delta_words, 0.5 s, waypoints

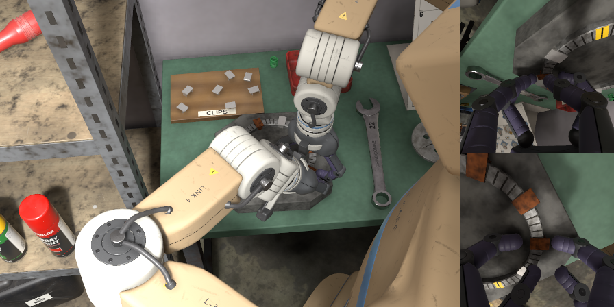R 99 860 525, 0 100 0, 84 0 -55, 31, tips 0 -24 130, 0 23 131. L 92 826 493, 33 83 45, -80 0 60, 14, tips 0 16 146, 0 -15 147. Base. Camera 896, -5 83 55, 100 6 0

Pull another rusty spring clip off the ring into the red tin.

R down 5 near 1 tipaway 0 close 29t500514494i500479490 L right 0 close 1t500500500i500500500 B500500500
